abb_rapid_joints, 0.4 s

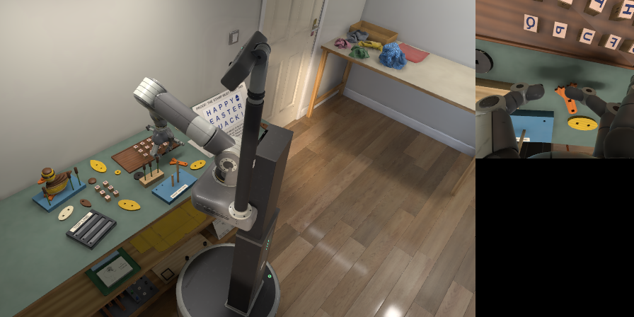R joints -13 56 -44 109 46 48 21, 533 -197 880, 0 -1 -100, -16 -99 1, 32, tips 0 -29 158, 30 125 157, 0 27 160, -30 121 160. Torso joints 855. Base. Camera -350 1008 2202, 26 -70 -67, -90 -42 8
MoveAbsJ [-13.0,55.6,-44.0,108.7,45.7,48.0,20.7], vmax, fine, tool0;
g_MoveTo 32.4;
Set_thumb [0.0,-29.0,158.1];
Set_index [30.3,125.0,156.6];
Set_middle [0.0,26.7,160.2];
Set_ring [-30.3,121.4,159.9];
Set_torso [854.7];
Set_base [0.0,0.0,0.0];

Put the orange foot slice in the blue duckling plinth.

MoveAbsJ [-7.6,52.5,-40.9,113.2,46.7,41.7,3.2], vmax, fine, tool0;
g_MoveTo 32.2;
Set_thumb [0.0,-28.6,158.3];
Set_index [30.3,124.9,156.6];
Set_middle [0.0,26.8,160.6];
Set_ring [-30.3,123.9,157.4];
